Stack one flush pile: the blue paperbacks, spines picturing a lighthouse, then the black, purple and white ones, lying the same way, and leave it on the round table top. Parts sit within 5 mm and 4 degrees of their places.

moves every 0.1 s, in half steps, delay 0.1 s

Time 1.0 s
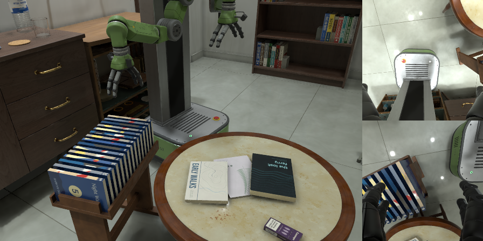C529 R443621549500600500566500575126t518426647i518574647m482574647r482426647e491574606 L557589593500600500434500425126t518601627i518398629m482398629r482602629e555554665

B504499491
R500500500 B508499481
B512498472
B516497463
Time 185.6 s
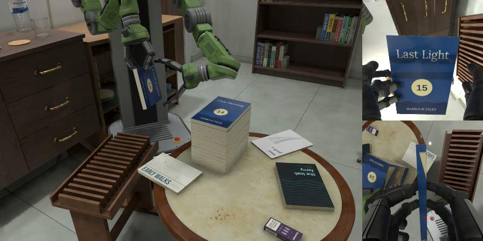C529 R469584504518594471404523514007t518488645i518512646m482512646r482488646e418558580 L483602512404523514518594471126t519584641i518417641m482417641r482583641e521558571

L473506507t500496503i500503502m500503502r500497502
L485502506t500491506i500508505m500508505r500492505
Lt500488505i500512505m500512505r500488505
Lt500489503i500513504m500512504r500487504
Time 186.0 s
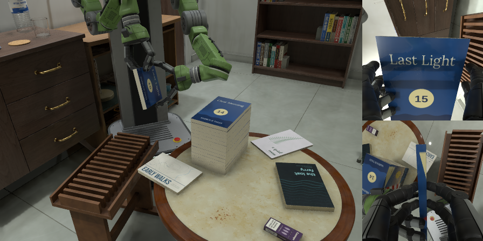C529 R469585504518594471404523514007t518488645i518512646m482512646r482488646e418558580 L476604513404523513519594471126t519580644i518419643m482419643r482581643e518560574

Lt500497500i500501500m500501500r500499500
Lt500494502i500515505m500515505r500486505
Lt500483505i500532508m500532508r500469508
Lt500474506i500545508m500544508r500456507
R500498502t500516492i500474486m500474486r500526486 Li500543507
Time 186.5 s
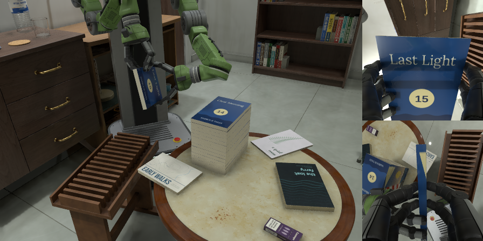C529 R469585504518594471404523514007t518488645i518512646m482512646r482488646e418558580 L476604513404523513519594471126t519575645i518425645m482425645r482575645e518560574

Rt500506497i500490496m500491496r500509496 Li500541507
Rt500499500i500501500m500501500r500499500
Rt500499500r500499500
Rt500499500i500502500m500501500r500499500
Rt500498500i500501500m500501500r500498500
Rt500498500i500502500m500502500r500498500
hold
Rt500500499 L500498500498500500500
Rt500501500
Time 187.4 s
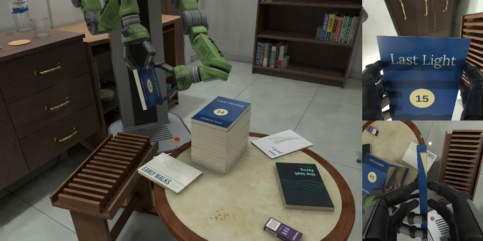C529 R469584503518594471404523514016t518484646i518516647m482516647r482485647e418558580 L477604513404523513519594471126t519575645i518426646m482426646r482575645e518560574

R499496502t500499501i500501500m500501500r500498500 Lt500473505m500540506
R494474510t500498501
R487452514500502500500t500500501i500499500m500499500r500501500 L502496501
R471456501502510500500t500503499i500494498m500494498r500506498 L514494498500500498500
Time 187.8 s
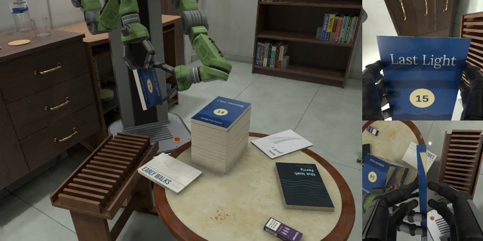C529 R469582504518594471404523514017t518484646i518517647m482517647r482483647e418557580 L477604513403523513518594471126t519575645i518426646m482426646r482575645e518560574

R454474481506520499500t500501500i500499500m500498500r500501500 L531492494499500494500
R437492463508534498500 L548490488497502486500
R427502450510546498500m500502501r500498501 L560488485494504477500
R424506451512552497500i500501500 L570484482491504465500
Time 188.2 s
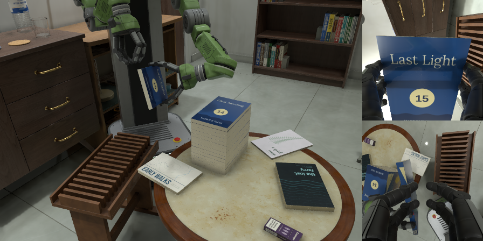C529 R459576500515595471407524529014t518485646i518515646m482514646r482485646e418554578 L483603511405528513523592470126t519575645i518426646m482426646r482575645e521558572

R426506459512554497500 L576480481490504459500
R427504465510556498500 L576480483489506457500
R430504468510556498500 L574480481489506455500
R430506470512556497500 L572482482488506454500t500472506i500540506
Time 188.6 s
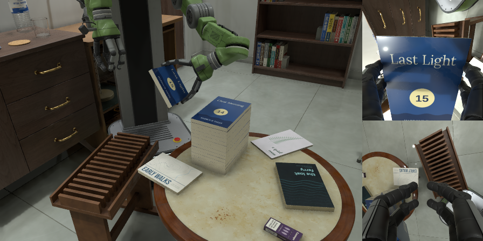C529 R443578490507597476428522566015t518484646i518515646m482515647r482485647e418552571 L500600507417554513547580463126t519575645i518426646m482426646r482575645e525552570

R429506473512556497500 L570482482488506454500
R428504477510556498500 L568482483489506455500
R427504482509556496500 L566482483488506454500
R424506484511554495500 L566486485490506453500
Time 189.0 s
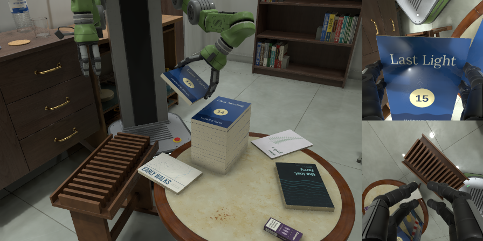C529 R427579484501599483463516591015t518484646i518516646m482515647r482485647e416550564 L516598503441580510569557455126t519575645i518426646m482426646r482575646e525549568

R422506487512554497500 L568490483491506455500
R418504488512556497500e478480471 L572498482489506455500
R416506488510554498500e476478471 L572510482489506455500e493514498
R415514489510552498500e472482470 L561532487489506457500e489522505
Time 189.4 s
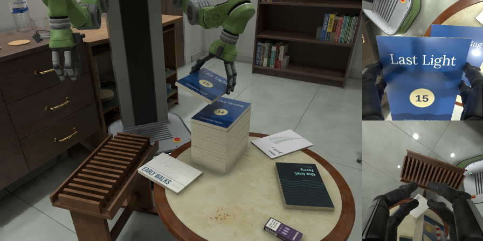C529 R408581480499600493510507599015t518484646i518516646m482515647r482485647e410546556 L535597498475597505582524448126t519575645i518426646m482426646r482575646e524550567

R416526488510548498500 L547550490491506463500i500539506m500539506
R438542493506534499500 L528558495494504475500
R466546494502520500500 L514550497494502485500
R485532500 L504532501
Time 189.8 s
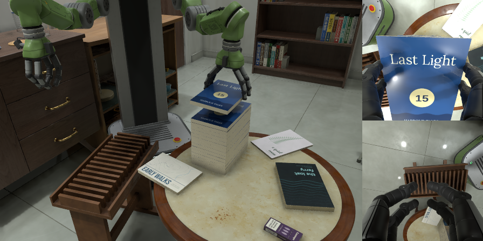C529 R393587478500600500538500592015t518484646i518516646m482515647r482485647e406546551 L544607496497600501584504445126t519575645i518426646m482426646r482574646e523556568

hold
hold
R503498503500500500500
Lt500471506
